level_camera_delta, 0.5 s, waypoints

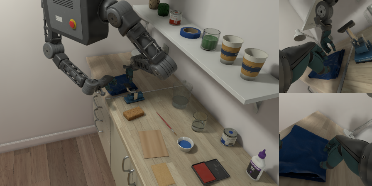R -19 909 1459, -2 100 0, -29 0 96, 43, tips 15 18 124, 21 76 126, 4 76 125, -13 76 122. L -121 901 1344, 32 81 49, -43 58 -69, 26, tips 15 -26 124, 21 -67 125, 4 -68 125, -13 -68 122. Base. Camera 958, 3 57 82, 100 -6 0

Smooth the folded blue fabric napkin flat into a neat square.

R500500500t500500500i500499500m501500500r500500500 L462496609499490501501t500500500i500500500m500500500r500500500
